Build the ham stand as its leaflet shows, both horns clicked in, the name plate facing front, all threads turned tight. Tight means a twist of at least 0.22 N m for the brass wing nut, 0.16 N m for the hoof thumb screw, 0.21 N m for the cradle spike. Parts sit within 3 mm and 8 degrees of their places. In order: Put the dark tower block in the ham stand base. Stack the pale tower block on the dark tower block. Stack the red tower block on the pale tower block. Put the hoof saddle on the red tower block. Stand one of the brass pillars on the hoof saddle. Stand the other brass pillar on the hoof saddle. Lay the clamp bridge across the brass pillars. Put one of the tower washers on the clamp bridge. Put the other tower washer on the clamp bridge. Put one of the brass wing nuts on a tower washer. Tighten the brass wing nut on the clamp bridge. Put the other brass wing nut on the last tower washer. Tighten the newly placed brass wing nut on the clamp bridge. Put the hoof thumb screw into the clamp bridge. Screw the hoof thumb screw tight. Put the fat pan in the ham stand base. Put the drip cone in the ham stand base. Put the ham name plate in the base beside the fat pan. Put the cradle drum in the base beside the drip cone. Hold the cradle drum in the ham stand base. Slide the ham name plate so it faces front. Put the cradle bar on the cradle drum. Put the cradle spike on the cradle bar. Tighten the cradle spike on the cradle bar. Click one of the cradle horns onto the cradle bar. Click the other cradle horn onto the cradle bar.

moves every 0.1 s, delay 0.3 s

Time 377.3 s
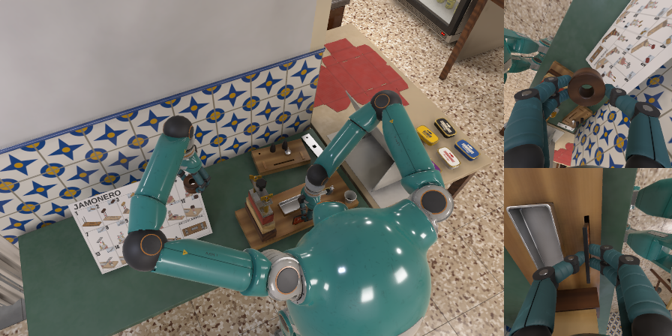C555 R548814416494599491542494409000t500490645i512507646m488507646e601708454 L454734405500600500416500554044t500530645i512469646m488468646e442685331

R502502501501500498500
R499503500502500496500
R497503499502500496500
R498503499501500497500
R499504500
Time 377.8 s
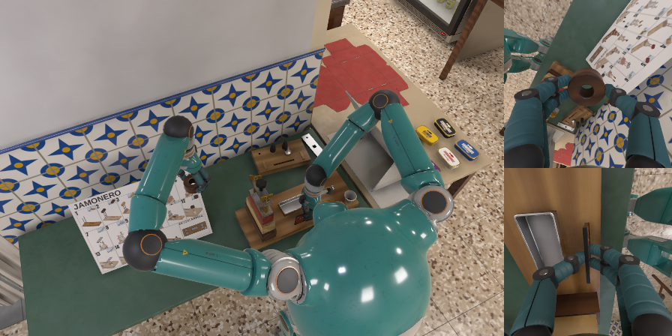C555 R550814417499600494542495409000t500490645i512507646m488507646e599707453 L454734405500600500416500554044t500530645i512469646m488468646e442685331

R499505500
R499505500
R500504500t500518491i500485493m500486493
R500502501t500506497i500495498m500495498
Rt500499500i500501500m500501500e497497499
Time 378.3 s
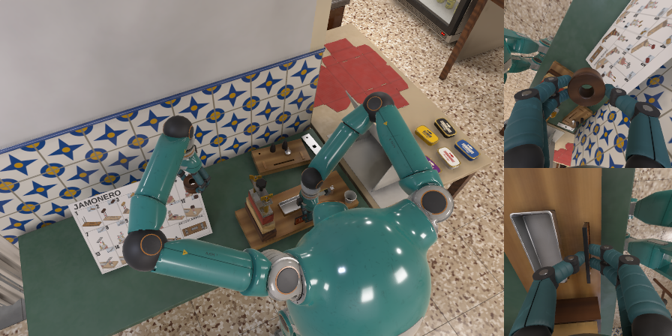C555 R549816417502600495542495409000t500490645i512507646m488507646e595708452 L454734405500600500416500554044t500530645i512469646m488468646e442685331

Rt500498500i500502500m500502500
Rt500497500i500503500m500503500
Rt500496500i500504500m500504500
Rt500492500i500509500m500508500
Rt500495500
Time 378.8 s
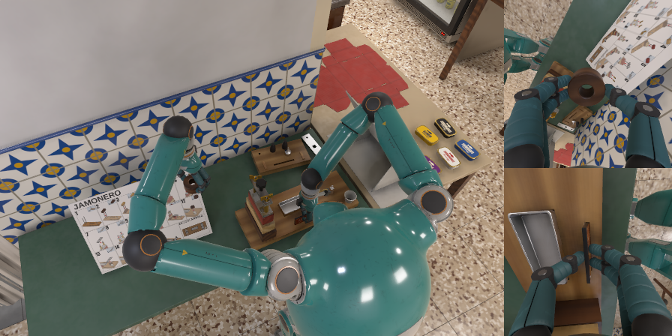C555 R549817417502600495542495409005t500487645i512509646m488510646e594708452 L454734405500600500416500554044t500530645i512469646m488468646e442685331

hold
hold
hold
R500498499
hold
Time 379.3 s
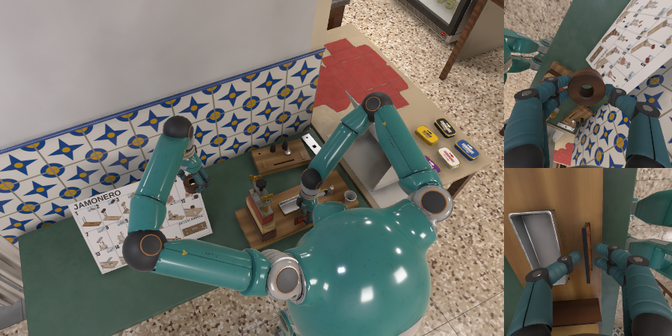C555 R549817417502600495542495409019t500481645i512518647m488517646e594708452 L454734405500600500416500554044t500530645i512469646m488468646e442685331

R500498500
hold
hold
hold
R501500498
R502500496
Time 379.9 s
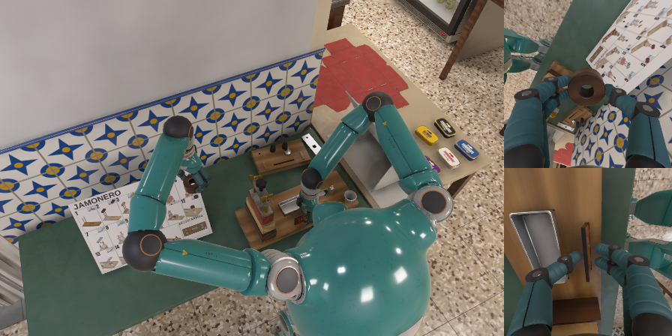C555 R549816417502600495542495409020t500481645i512518647m488518646e594708452 L454734405500600500416500554044t500530645i512469646m488468646e442685331

R502500496
R501500496
R501500497
R501500498
R501500499
hold
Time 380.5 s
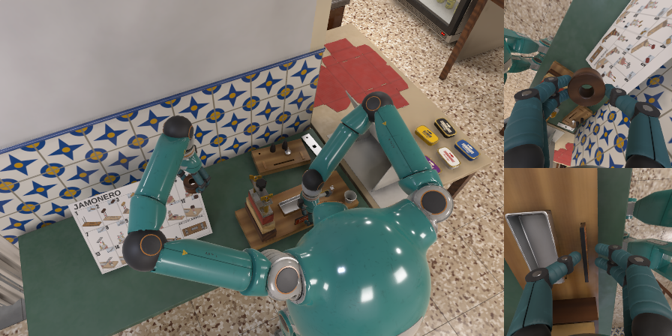C555 R550816415502600495541495409020t500481645i512518647m488518646e593708452 L454734405500600500416500554044t500530645i512469646m488468646e442685331

R499500501
R499499502
hold
hold
hold
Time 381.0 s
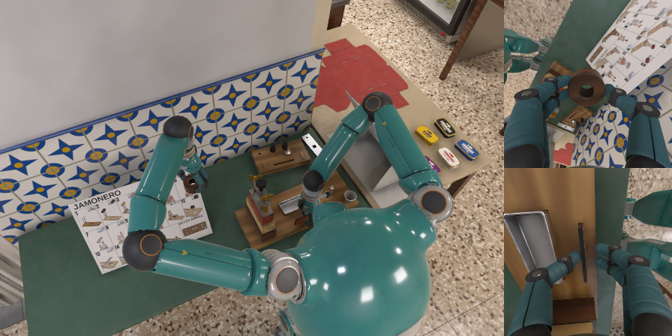C555 R550816415502600495542495409020t500481645i512518647m488518646e593708452 L454734405500600500416500554044t500530645i512469646m488468646e442685331

R499489501 L506504510
R499476502 L512509522500502500500
R500465502 L519513535500503500500
R501458501 L524517545500504500500e514490546
R505449503500503500500 L528520551500505500500
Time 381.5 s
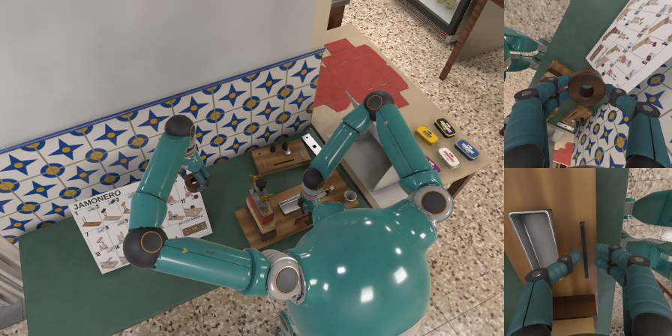C555 R549812415502600495542495409020t500481645i512518647m488518646e594706452 L456735407500600500416500554044t500530645i512469646m488468646e442685333

R511444507500507500500 L530521551500506500500
R523449514500510500500e548469491 L535523548500507500500
R534457523500513500500e559476490 L541524543500507500500
R542469529500516500500e566488490 L548526532501507500500
R547478533500517500500e568497488 L554526522501508500500
